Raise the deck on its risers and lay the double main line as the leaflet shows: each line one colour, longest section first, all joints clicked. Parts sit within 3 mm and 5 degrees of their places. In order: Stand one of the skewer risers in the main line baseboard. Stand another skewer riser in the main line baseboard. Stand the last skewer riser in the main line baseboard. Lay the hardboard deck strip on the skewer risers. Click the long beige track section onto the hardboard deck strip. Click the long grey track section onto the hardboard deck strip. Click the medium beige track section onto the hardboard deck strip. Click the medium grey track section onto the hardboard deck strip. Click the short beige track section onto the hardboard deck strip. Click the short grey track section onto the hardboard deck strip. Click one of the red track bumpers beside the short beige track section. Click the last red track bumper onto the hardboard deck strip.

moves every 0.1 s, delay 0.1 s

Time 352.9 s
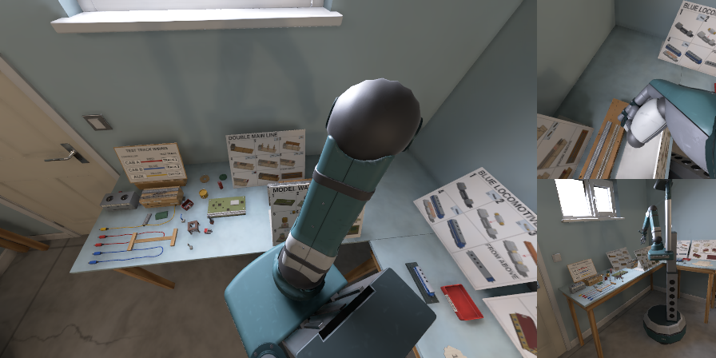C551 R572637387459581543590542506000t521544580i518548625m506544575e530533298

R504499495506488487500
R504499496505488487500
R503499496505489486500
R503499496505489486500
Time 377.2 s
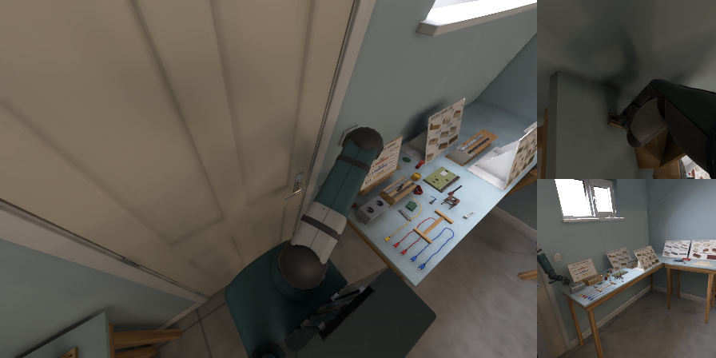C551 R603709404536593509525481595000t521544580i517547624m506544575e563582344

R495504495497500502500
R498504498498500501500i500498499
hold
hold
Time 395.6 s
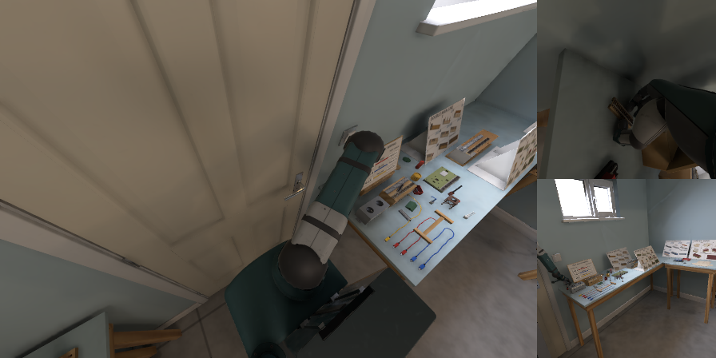C551 R607715402532595493520500598009t517530606i518564607m507543572e565585344

Rt500501499i500498499m500500499
Rt501503498i501496498m500500497
hold
Rt500504499i501495499m500500497
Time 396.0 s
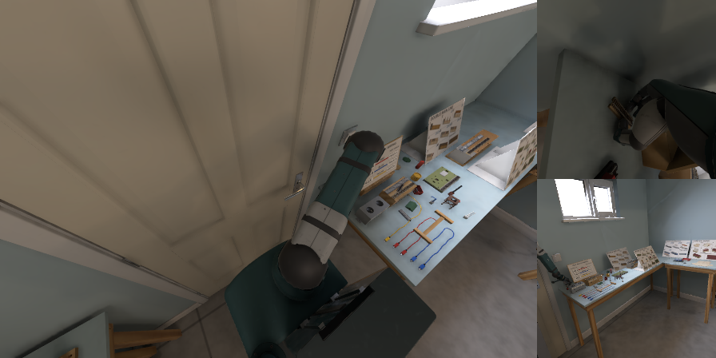C551 R607715402532595493520500598008t518530606i518563607m507544571e565585344

Ri501495498m500500497
Rm500500497
Rm500500497
R500501500
R500499500m500500497
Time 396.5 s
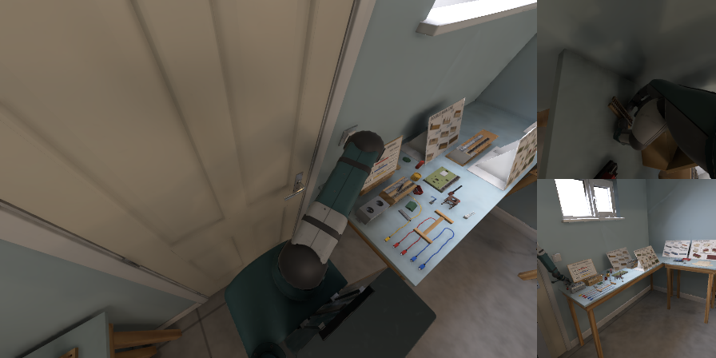C551 R607715402532595493520500598008t518530606i518563607m507544567e565585344

R500496500500500500500
R500493500m500500497
R500489500t500501499i500497499m500501498
R500484499m500501500
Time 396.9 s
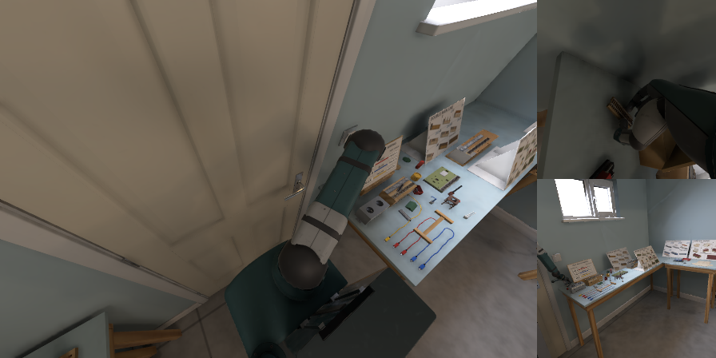C551 R607712402532595493520500598008t518530606i518563607m507544564e564583343

R499478499m500500502
R497470496499500501500m500500503
R494463492497500502500
R489460484495500503500m500500502
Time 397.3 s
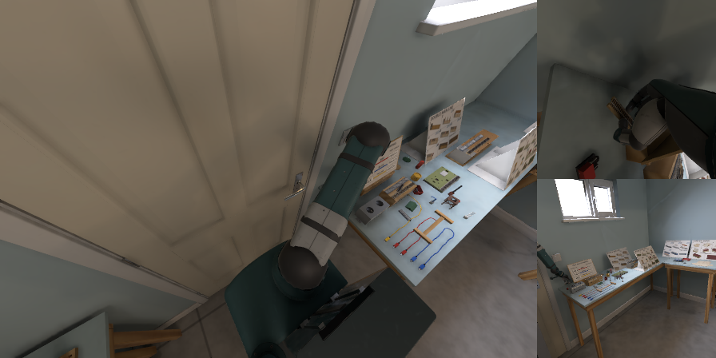C551 R606702401531595492520501598008t518530606i518563608m507544566e562576341

R484462476493500504500
R479469469492500506500t500502499
R476477464490500507500i501496498m500500499
R474485463489500508500t500503499m500500498
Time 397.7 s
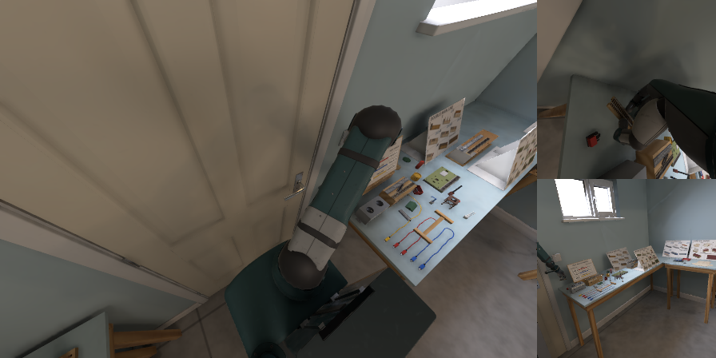C551 R598687390525595483520512597008t518530606i518563608m507544568e556560332

R475491464489500507500i501495498m500500497
R478495467491500507500t500504498m500500497
R481498471492500506500
R484499477493500505500t500505498i501494498m500501498
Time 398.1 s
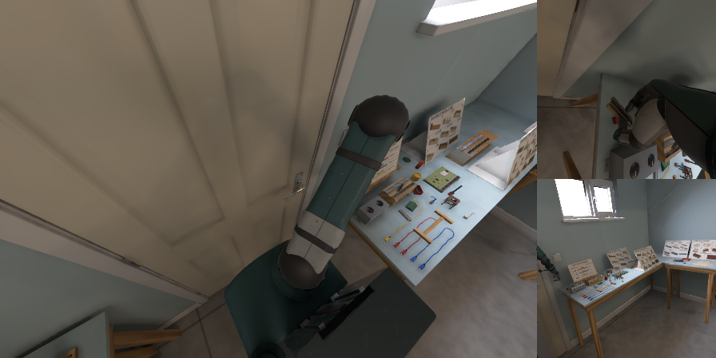C551 R586683374515594469518528594008t518530607i518563608m507544564e551550324

R488500483495500504500t500504498i501495498
R493500490497500502500
Rt499502499i500497499m500500501
R500500500499500501500m500499503
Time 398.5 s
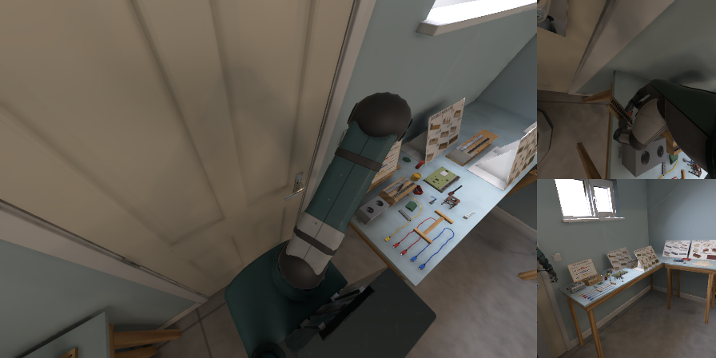C551 R583683369512593465517533593009t518530607i518563608m507545563e549549323

Rm500499504
Rt500502499
hold
B496500501
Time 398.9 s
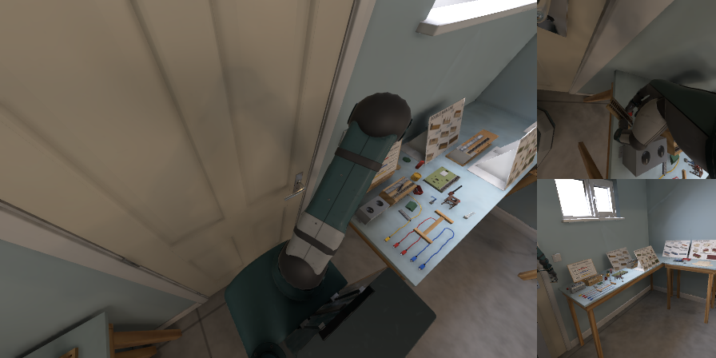C551 R583683369511593464516534593008t517530607i518563608m507544567e550549323

R500500500 B490500502
B482500503
B475500504
B467500505
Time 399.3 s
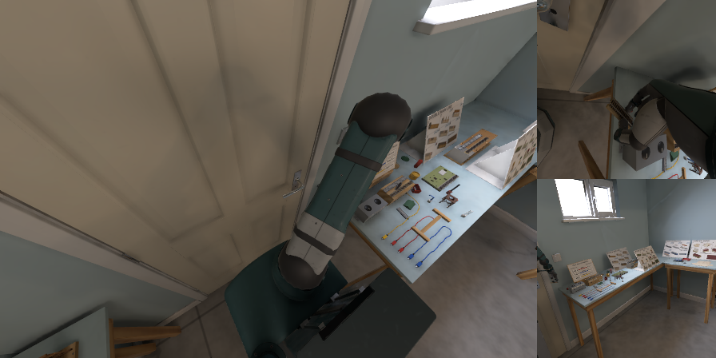C551 R583683369511593464516534593008t517530607i518563608m507544567e550549323

B461500506
B455500507
B449500508
B443499509
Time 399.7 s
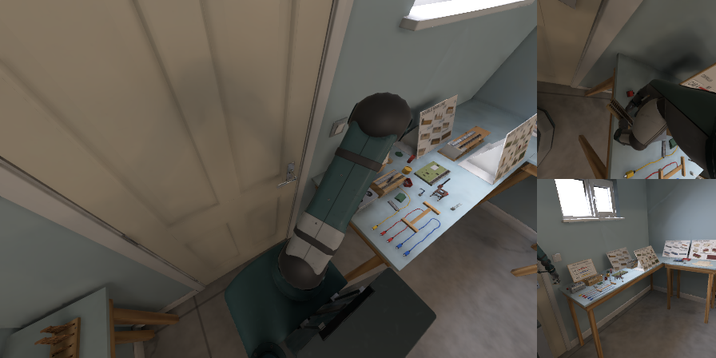C551 R583683369511593464516534593008t517530607i518563608m507544567e548549325

B439499510
B435499509
B432499509
B430499510
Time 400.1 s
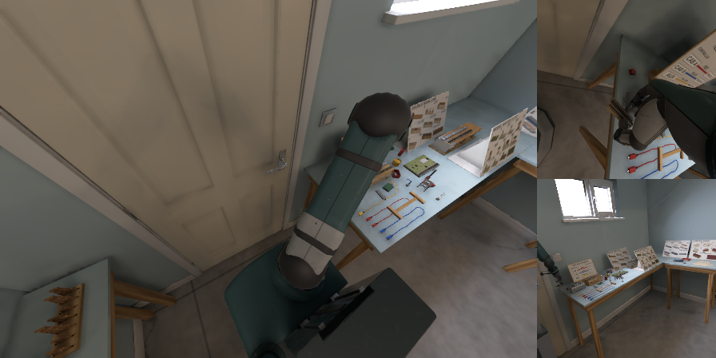C551 R583683369511593464516534593008t517530607i518563608m507544567e550549323

B428499510
B426499510
B426499510
B427499510
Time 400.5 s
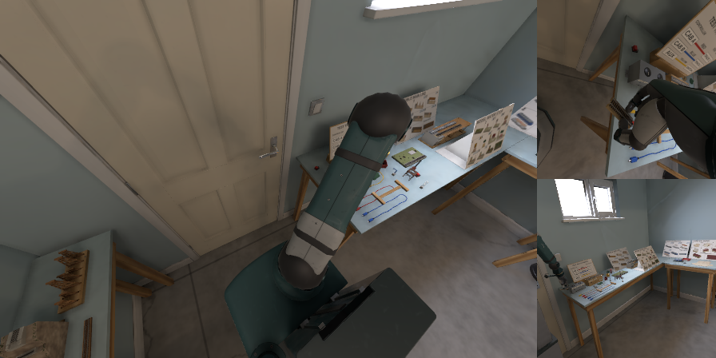C551 R583683369511593464516534593008t517530607i518563608m507544567e548549326

B429499510
B431499510
B434500509
B437500509
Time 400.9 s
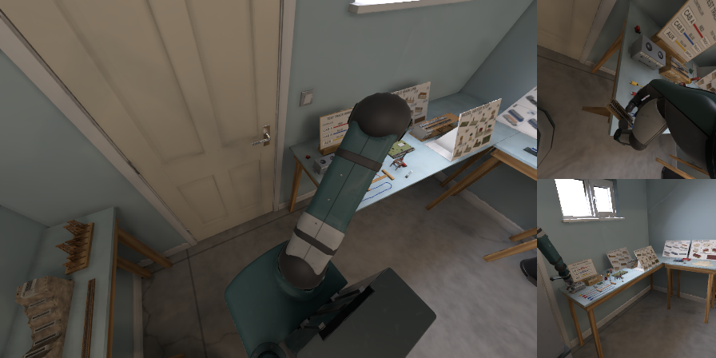C551 R583683369511593464516534593008t517530607i518563608m507544567e548549326

B441500510
B447499510
B453500508
B458500505
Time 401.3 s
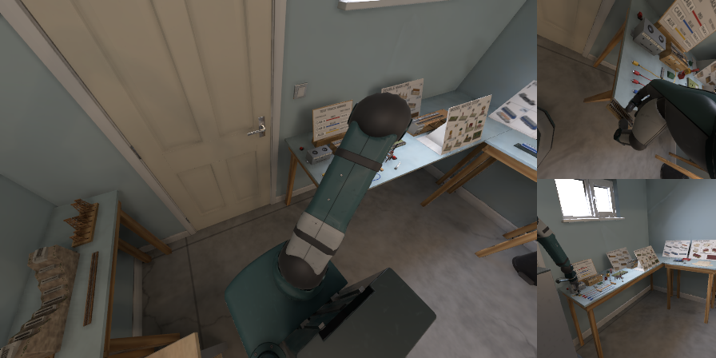C551 R583683369511593464516534593008t517530607i518563608m507544567e549549323

B464500504
B471500505
B479500504
B487500503
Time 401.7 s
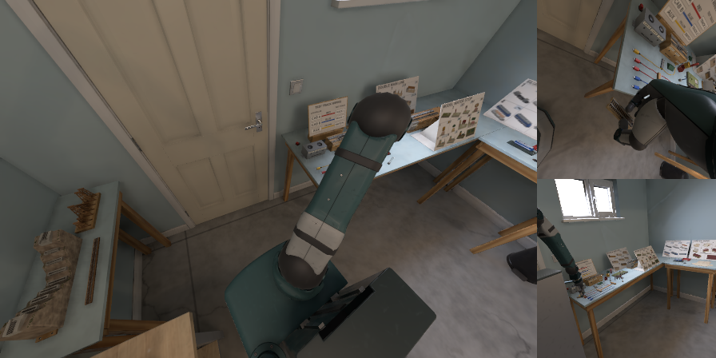C551 R583683369511593464516534593008t517530607i518563608m507544567e549549324

B494500501
B498500498
B500500493
B501500487
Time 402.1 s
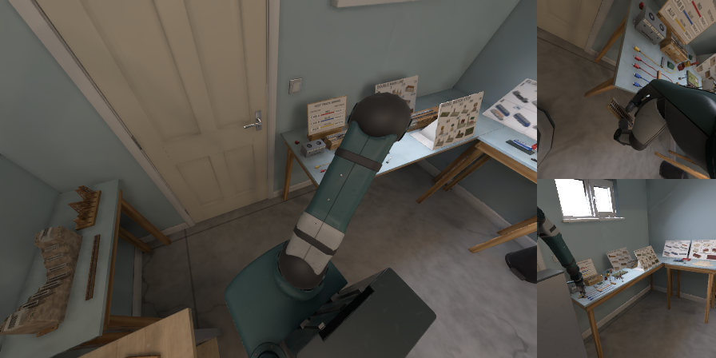C551 R583683369511593464516534593008t517530607i518563608m507544567e549549323

B500500480
B500500473
B500500467
B500500462
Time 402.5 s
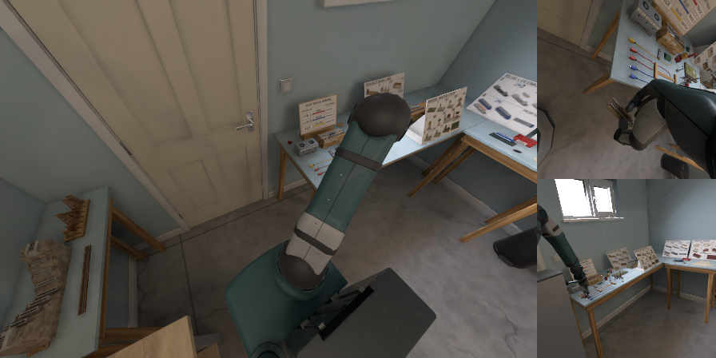C551 R583683369511593464516534593008t517530607i518563608m507544567e549549323

R500500500 B500500457
B500500451
R501500499 B500500446
B500500441
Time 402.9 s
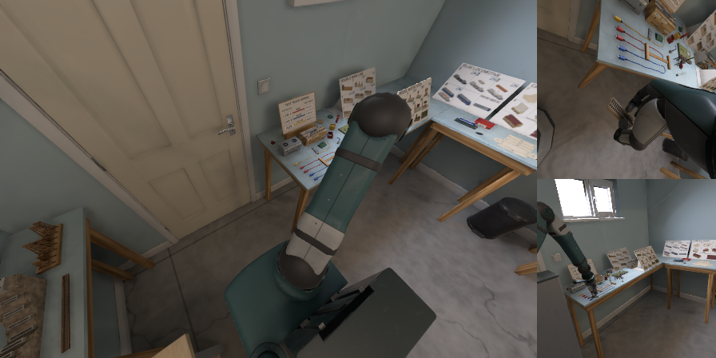C551 R583683369511593464516534593008t517530607i518563608m507544567e548549323

B500500437
B500500433
B500500429
B500500425
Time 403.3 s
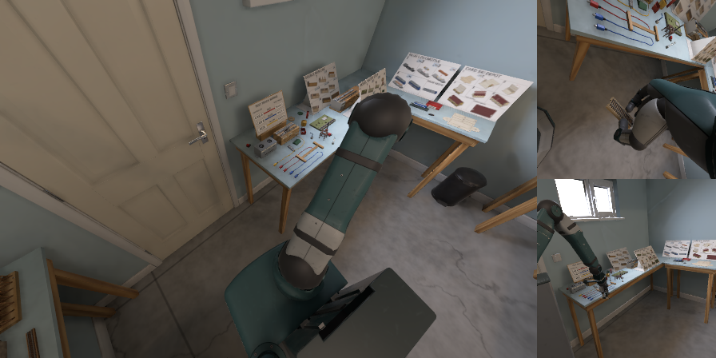C551 R583683369511593464516534593008t517530607i518563608m507544567e548549323

B500500422
B500500420
B500500418
R501500500 B500500415
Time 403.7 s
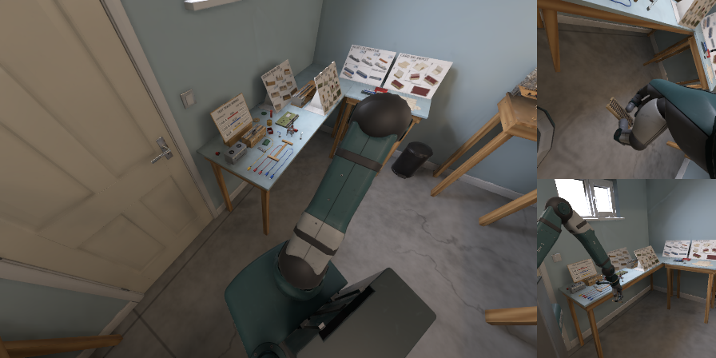C551 R583683369511593464516534593008t517530607i518563608m507544567e548549323

B500500413
B500500413
B500500413
B500500413
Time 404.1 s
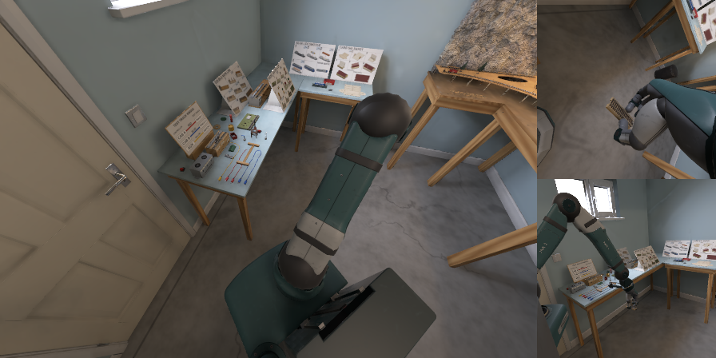C551 R583683369511593464517534593008t517530607i518563608m507544567e548549323

B500500413
B500500413
B500500415
B500500417
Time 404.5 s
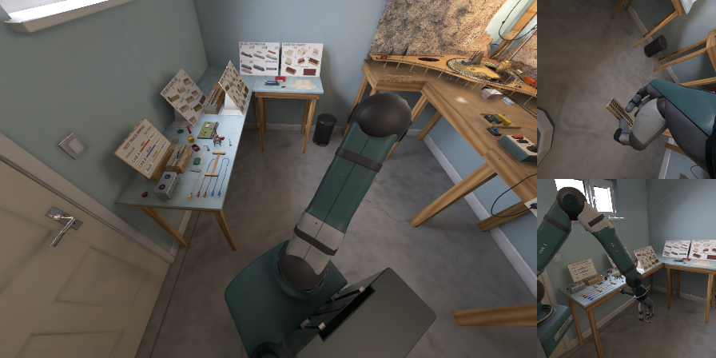C551 R583683369511593464517534593008t517530607i518563608m507544567e550549323

B500500419
B500500422
B500500425
B500500429
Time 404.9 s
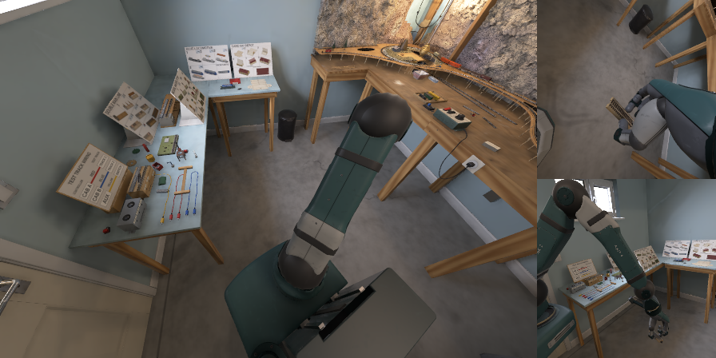C551 R583683369511593464517534593008t517530607i518563608m507544567e550549323

B500500432
B500500437
B500500441
B500500446
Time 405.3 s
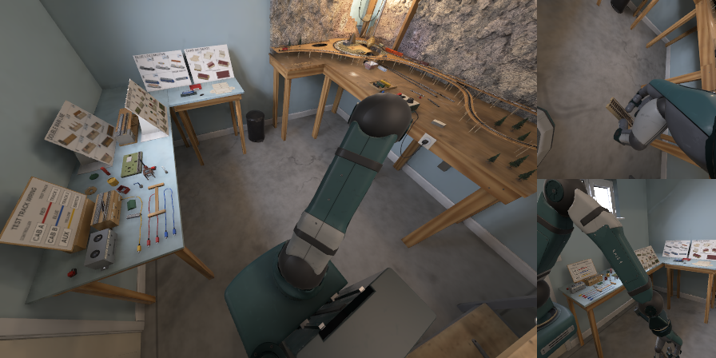C551 R583683369511593464517534593008t517530607i518563608m507544567e550549323

R499499500 B500500451
B500500457
B500500462
B500500468
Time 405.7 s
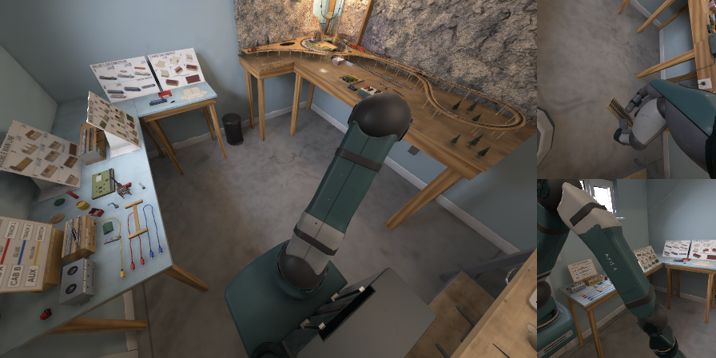C551 R583683369511593464516534593008t517530607i518563608m507544567e550549323

B500500474
R500500500 B500500480
B500500486
R499500500 B500500492
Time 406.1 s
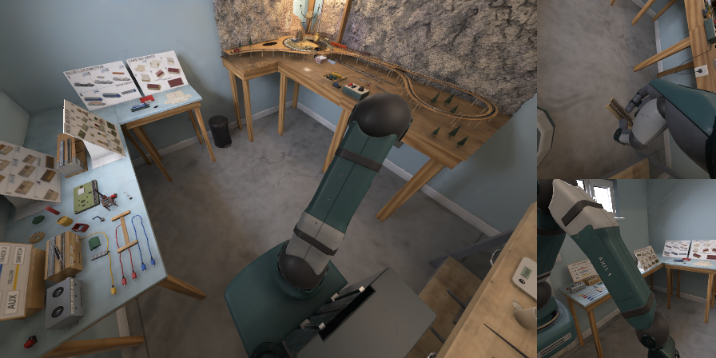C551 R583683369511593464516534593008t517530607i518563608m507544567e550549323

hold
R500500500
hold
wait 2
B502500500
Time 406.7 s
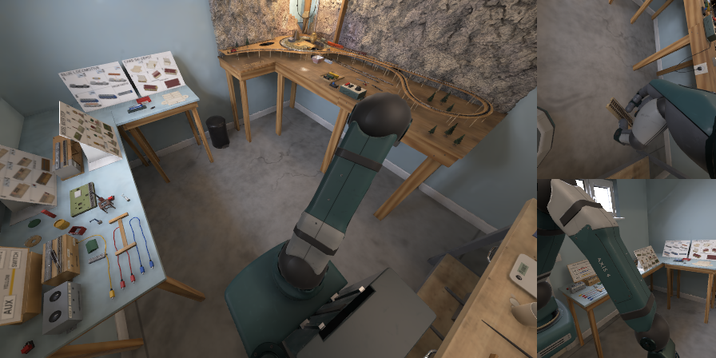C551 R583683369511593464516534593008t517530607i518563608m507544567e549549323

B505500500
B508500501
B512500502
B516500503
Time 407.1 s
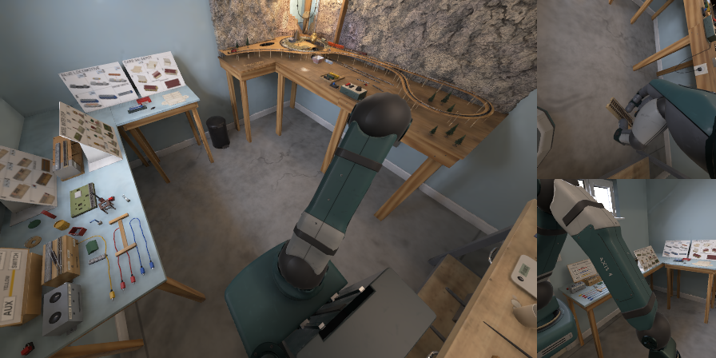C551 R583683369511593464516534593008t517530607i518563608m507544567e549549324

B519500503
B523500504
B527500505
B530500505
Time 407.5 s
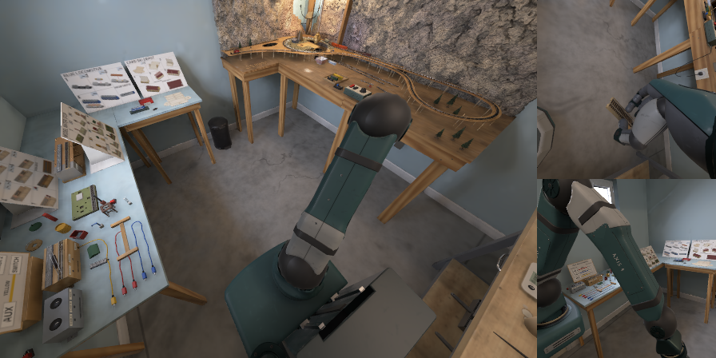C551 R583683369511593464516534593008t517530607i518563608m507544567e548549325

B533500505
B536500506
B540500507
B543500507
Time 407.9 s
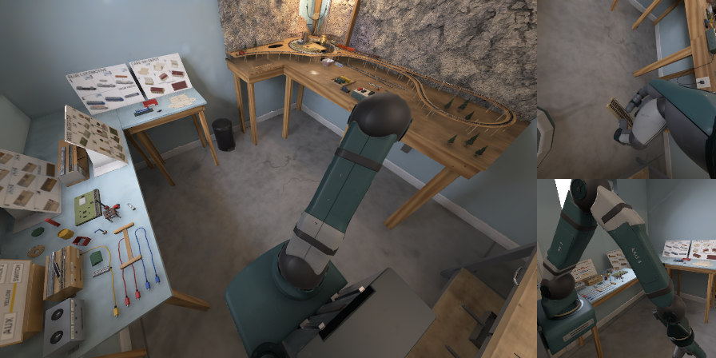C551 R583683369511593464516534593008t517530607i518563608m507544567e549549323

B546500507
B549500508
B552501509
B554501509
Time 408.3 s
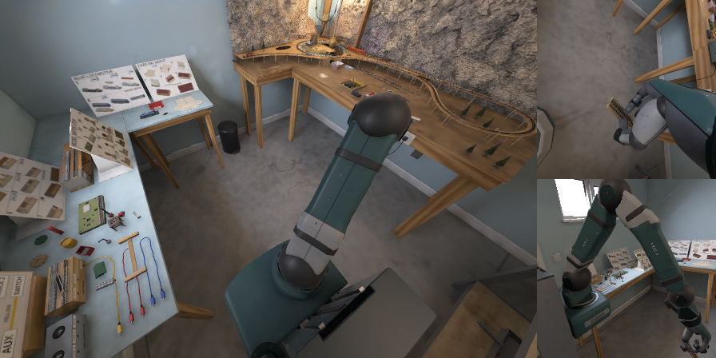C551 R583683369511593464516534593008t517530607i518563608m507544567e547549326

B557501508
B560500507
B562500508
B564501510
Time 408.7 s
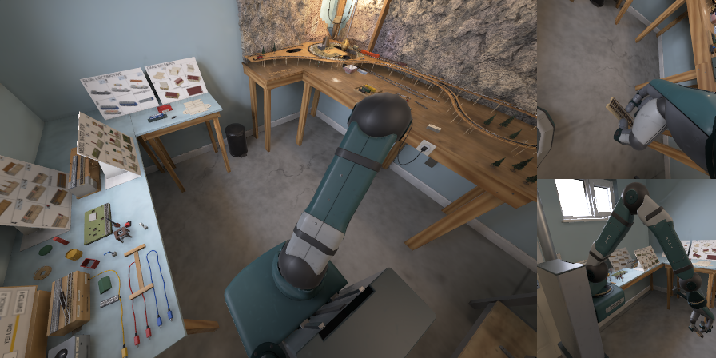C551 R583683369511593464516534593008t517530607i518563608m507544567e549549323

B566501512
B568501510
B569501509
B571501510
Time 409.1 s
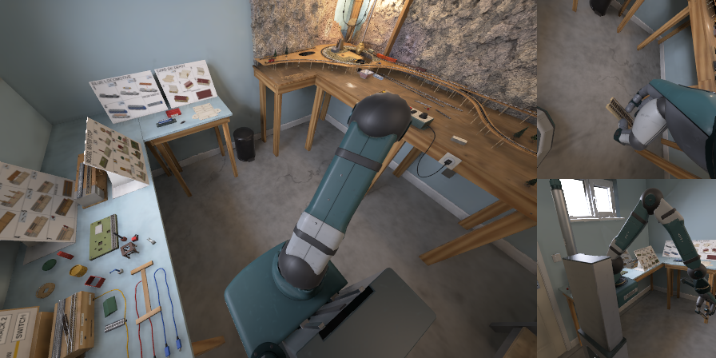C551 R583683369511593464516534593008t517530607i518563608m507544567e550549323

B573501510
B574501510
B575501511
B576501511
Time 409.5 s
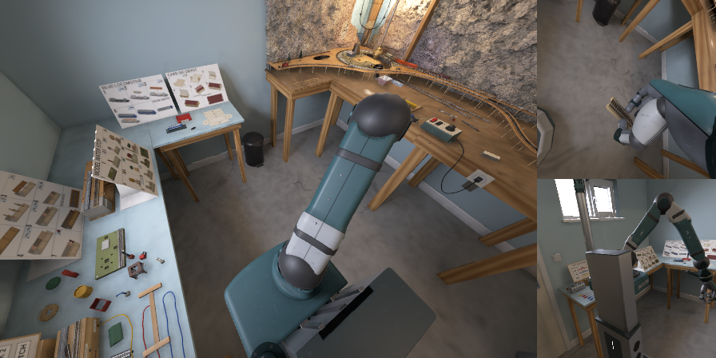C551 R583683369511593464516534593008t517530607i518563608m507544567e550549323

B577501511
B577501511
B578501511
B578501511
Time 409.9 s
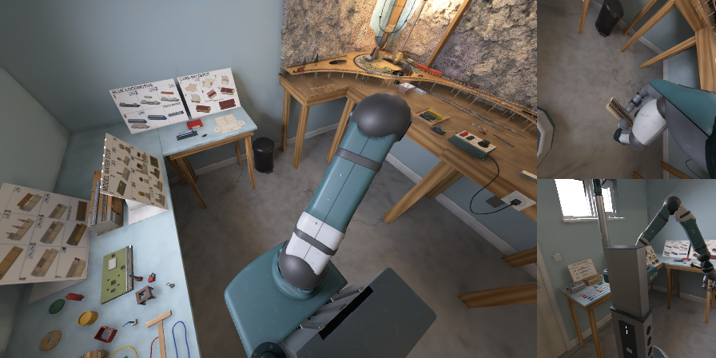C551 R583683369511593464516534593008t517530607i518563608m507544567e550549323

B578501511
B578501512
B578501512
B577501511
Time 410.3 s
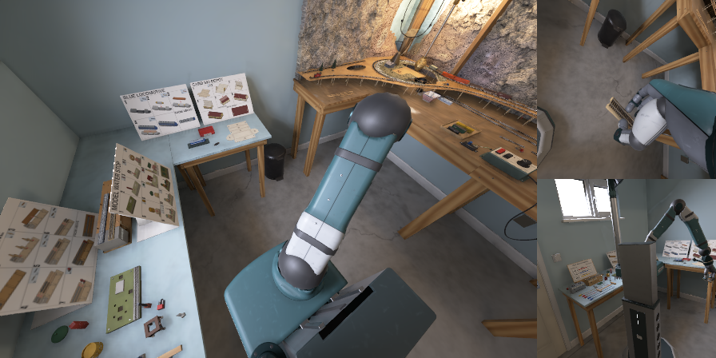C551 R583683369511593464516534593008t517530607i518563608m507544567e547549327

B576501511
B576501511
B575501511
B573500510
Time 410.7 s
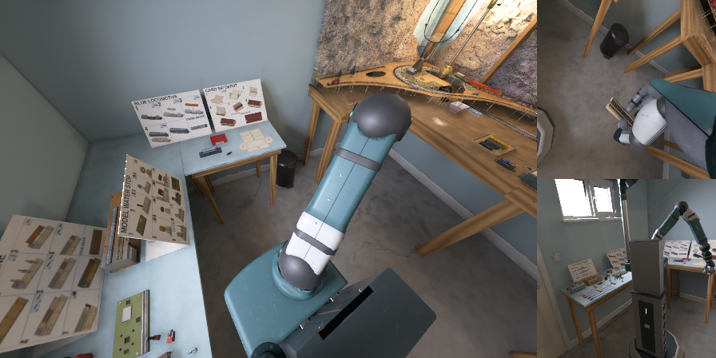C551 R583683369511593464516534593008t517530607i518563608m507544567e549549323

B572500510
B571501512
B569501513
B567501510
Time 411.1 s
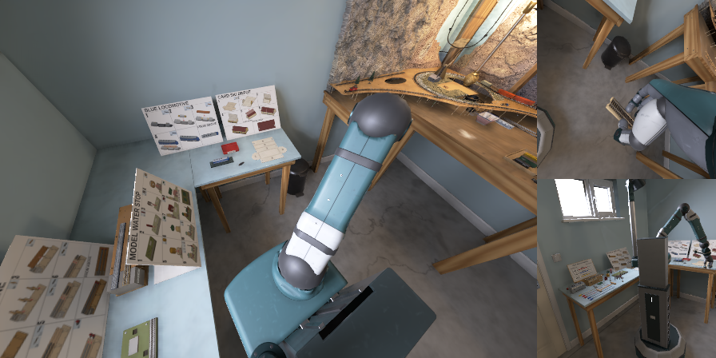C551 R583683369511593464516534593008t517530607i518563608m507544567e549549323

B565500508
B563500509
B561501510
B559501511
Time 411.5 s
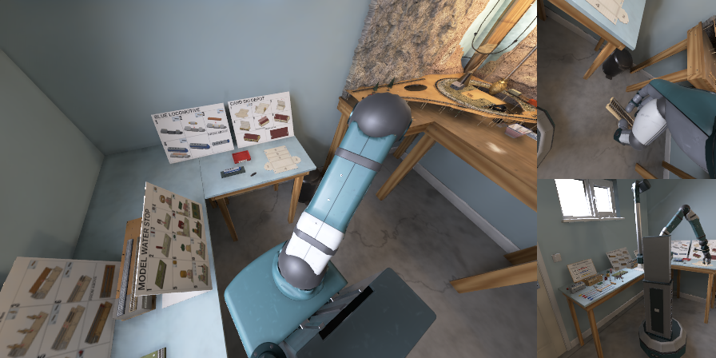C551 R583683369511593464516534593008t517530607i518563608m507544567e547549326

B556500508
B553500506
B551500508
B548501509
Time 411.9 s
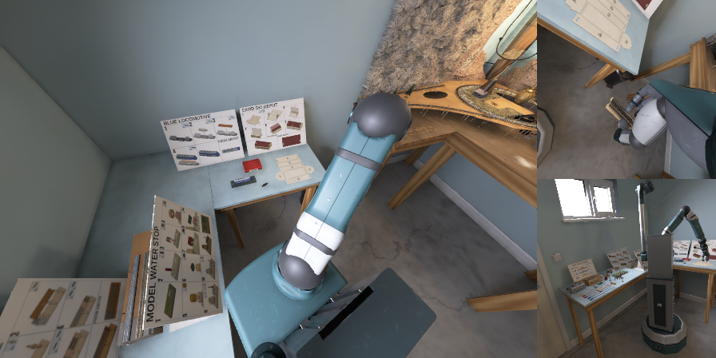C551 R583683369511593464516534593008t517530607i518563608m507544567e550549323

B545500508
B542500505
B538500505
B535500506
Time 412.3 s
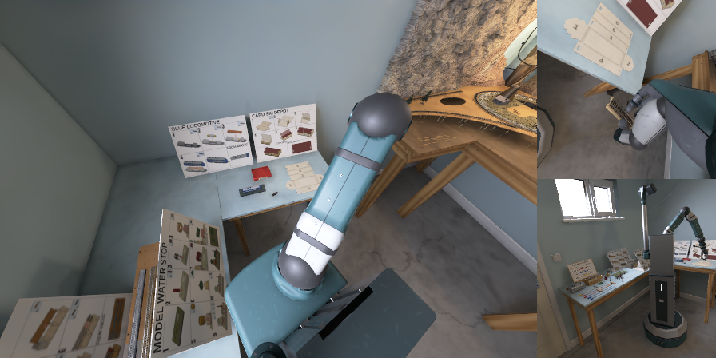C551 R583683369511593464516534593008t517530607i518563608m507544567e548549324

B532500505
B529500505
B525500505
B521500504
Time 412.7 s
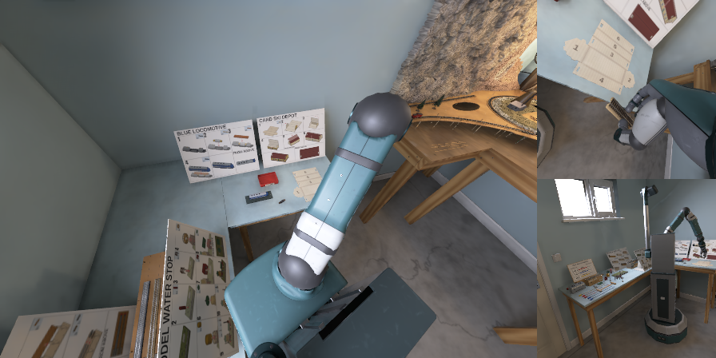C551 R583683369511593464516534593008t517530607i518563608m507544567e549549324

B518500503
B515500502
B511500502
B507500501
